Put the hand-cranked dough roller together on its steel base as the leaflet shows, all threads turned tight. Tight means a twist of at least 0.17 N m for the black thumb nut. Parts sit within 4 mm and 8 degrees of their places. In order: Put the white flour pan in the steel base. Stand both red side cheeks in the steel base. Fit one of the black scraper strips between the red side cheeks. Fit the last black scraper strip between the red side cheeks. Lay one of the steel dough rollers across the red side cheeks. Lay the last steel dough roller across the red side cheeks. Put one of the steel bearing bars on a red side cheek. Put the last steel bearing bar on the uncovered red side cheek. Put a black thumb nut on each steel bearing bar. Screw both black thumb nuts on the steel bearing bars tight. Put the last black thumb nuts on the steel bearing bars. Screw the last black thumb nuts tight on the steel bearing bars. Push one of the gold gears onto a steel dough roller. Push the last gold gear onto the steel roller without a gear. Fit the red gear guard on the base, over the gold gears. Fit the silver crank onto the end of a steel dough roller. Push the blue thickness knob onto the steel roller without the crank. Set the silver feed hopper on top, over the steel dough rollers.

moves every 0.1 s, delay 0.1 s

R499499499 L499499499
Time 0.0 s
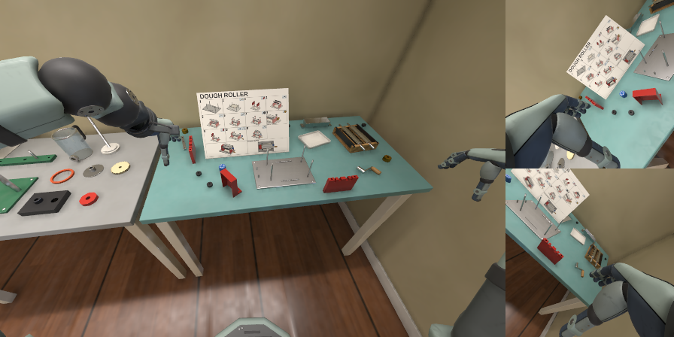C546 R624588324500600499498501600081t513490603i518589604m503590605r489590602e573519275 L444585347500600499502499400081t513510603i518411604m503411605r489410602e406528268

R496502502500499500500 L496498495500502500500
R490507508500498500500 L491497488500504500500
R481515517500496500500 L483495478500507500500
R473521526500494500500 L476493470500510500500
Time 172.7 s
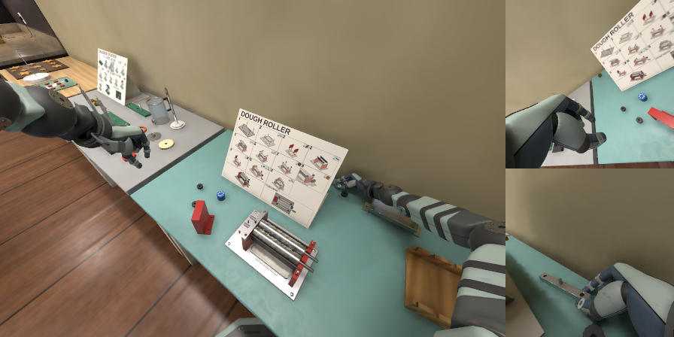C546 R589656376429566524534502594005t512527604i513550606m506538553r492536547e611585282 L431581334499600499485499401012t513478605i513444605m505463562r492466555e391534253

hold
Rt501499500
Rt501499500i500501500
Rt500497500i499503500
Rt500493500i499509499m500499502r500499502
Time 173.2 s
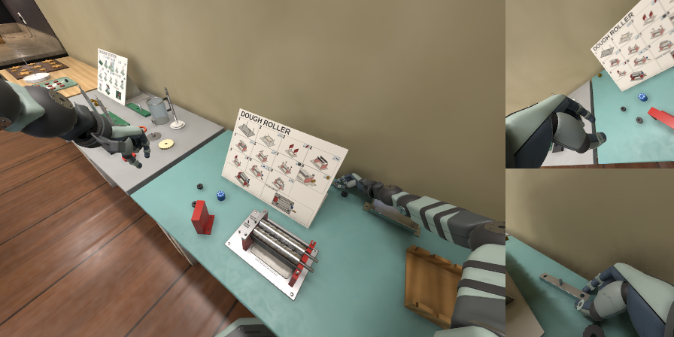C546 R589656376429566524534502594007t513525604i513551606m506538553r492536547e611585282 L431581334499600499485499401012t513478605i513444605m505463562r492466555e391534253

Rm500499503r500498505
Rt500496500i500506500m500499506r500498506
Rt500499500r500499505
Rm500500505r500500504
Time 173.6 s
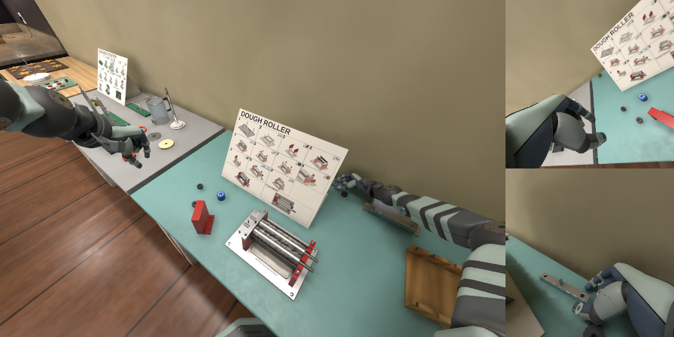C546 R589656376429566524534502594017t513519604i512560605m506537557r492534552e611585282 L431581334499600499485499401012t513478605i513444605m505463562r492466555e391534253

Rm500500504
Rm500499503
R499499499499500499500m500500502
R496497500497502495500
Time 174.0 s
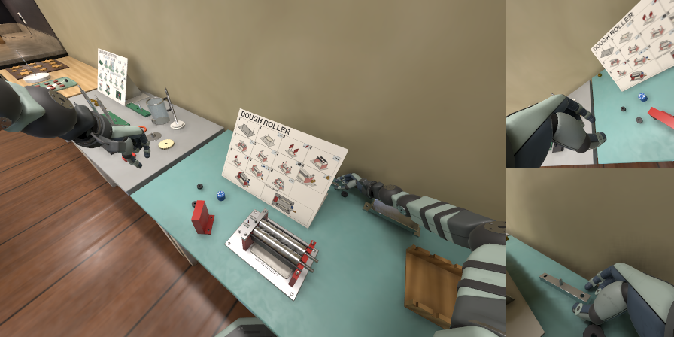C546 R589656376429566524534502594017t513519604i513560606m506536562r492534555e610585282 L431581334499600499485499401012t513478605i513444605m505463562r492466555e391534253

R492494502496504490500
R488493503494505486500
R485493504494506484500
R482496506495506486500
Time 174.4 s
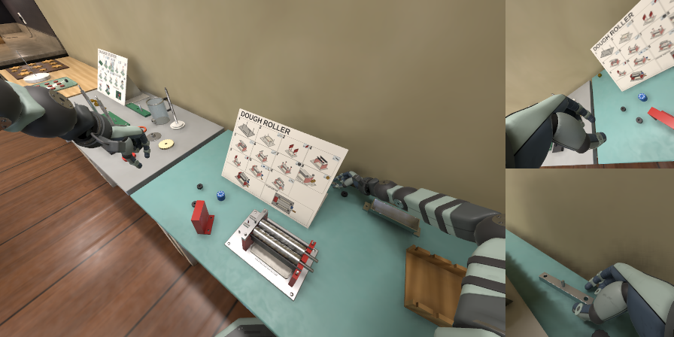C546 R586655378441577523540503592017t513519604i513560606m506537562r492534555e608577285 L431581334499600499485499401012t513478605i513444605m505463562r492466555e391534253

R482500507496504489500
R481502507497503492500
R484502506498503494500
R490501503
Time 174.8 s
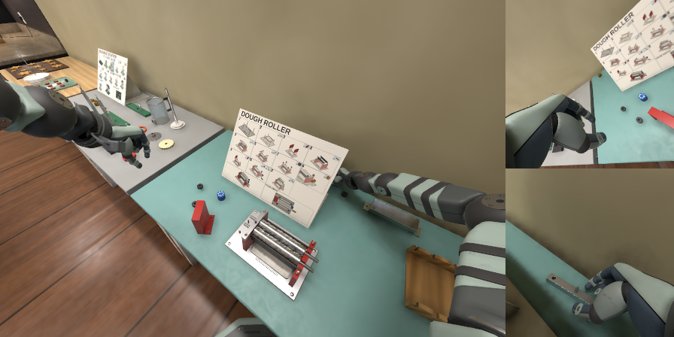C546 R579655381455586522546501589017t513519604i513560606m506537562r492534555e602573291 L431582334499600499485499401012t513478605i513444605m505463562r492466555e391534253

hold
hold
R500499499
hold
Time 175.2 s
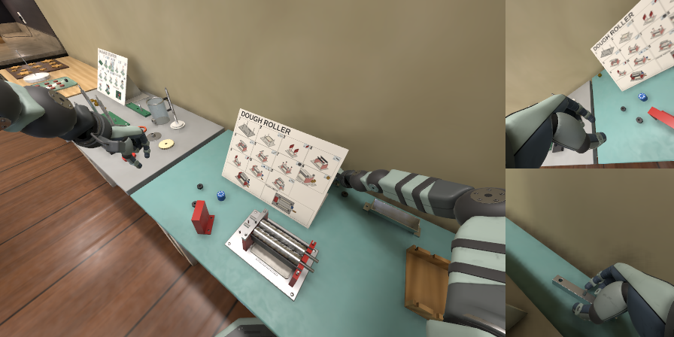C546 R578656381456587522547501589017t513519604i513560606m506537562r492534555e602573292 L431581334499600499485499401012t513478605i513444605m505463562r492466555e391534253

hold
hold
hold
R500501499t500501500i500497500
R501502499t500505500i500494500
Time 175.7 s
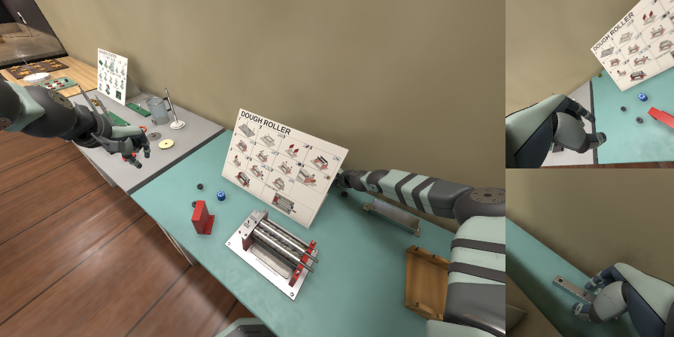C546 R577656381456587522546501589017t513519604i513560606m506537562r492534555e601573292 L431581334500600499485499401012t513478605i513444605m505463562r492466555e391534253

Ri500494500
R500500499i500494500
Rt500504500i501494500
Ri501493500
